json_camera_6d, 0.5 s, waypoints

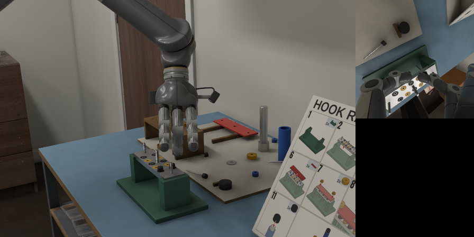R 0 85 1174, 2 99 -13, 2 -13 -99, 12, tips 0 -18 158, 30 125 157, 0 17 160, -30 125 157. Base. Camera 540, -5 -95 -31
{"arm": {"position": [0.000, 0.085, 1.174], "rotation": [1.000, -0.019, 0.018, 0.015, -0.126, -0.992], "gripper": 0.012, "thumb": [0.000, -0.018, 0.158], "index": [0.030, 0.125, 0.157], "middle": [0.000, 0.017, 0.160], "ring": [-0.030, 0.125, 0.157]}, "base": [0.000, 0.000, 0.000]}

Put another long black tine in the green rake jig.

{"arm": {"position": [0.015, 0.091, 1.196], "rotation": [0.863, -0.011, 0.506, 0.505, -0.033, -0.862], "gripper": 0.012, "thumb": [0.000, -0.019, 0.158], "index": [0.030, 0.124, 0.156], "middle": [0.000, 0.017, 0.160], "ring": [-0.030, 0.125, 0.157]}, "base": [0.000, 0.000, 0.000]}
